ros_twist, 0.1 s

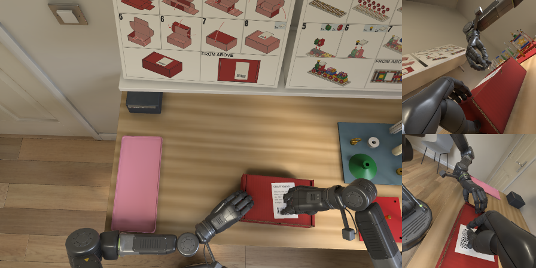R 484 -174 115, -16 1 -99, -5 100 2, 0, tips 18 66 114, 21 87 129, 4 44 122, -13 72 122, -28 74 109. L 473 -16 59, 61 -44 -65, -46 46 -75, 50, tips 15 -14 125, 21 -79 126, 4 -79 125, -13 -80 122, -27 -82 110. Base. Camera 309 81 1163, 32 8 -94, 23 -97 -1

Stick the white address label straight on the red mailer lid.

right_twist: {linear: {x: 0.010, y: 0.002, z: -0.012}, angular: {x: 0.00, y: 0.00, z: 0.00}}
right_gripper: {position: 0.000}
right_thumb: {thumb_x: 0.000, thumb_y: 0.000, thumb_z: 0.000}
right_index: {index_x: 0.000, index_y: 0.000, index_z: 0.000}
right_middle: {middle_x: 0.000, middle_y: 0.000, middle_z: 0.000}
right_ring: {ring_x: 0.000, ring_y: 0.000, ring_z: 0.000}
right_little: {little_x: 0.000, little_y: 0.000, little_z: 0.000}
left_twist: {linear: {x: 0.000, y: 0.000, z: 0.000}, angular: {x: 0.00, y: 0.00, z: 0.00}}
left_gripper: {position: 0.035}
left_thumb: {thumb_x: 0.000, thumb_y: 0.000, thumb_z: 0.000}
left_index: {index_x: 0.000, index_y: 0.000, index_z: 0.000}
left_middle: {middle_x: 0.000, middle_y: 0.000, middle_z: 0.000}
left_ring: {ring_x: 0.000, ring_y: 0.000, ring_z: 0.000}
left_little: {little_x: 0.000, little_y: 0.000, little_z: 0.000}
cmd_vel: {linear: {x: 0.000, y: 0.000}, angular: {z: 0.00}}
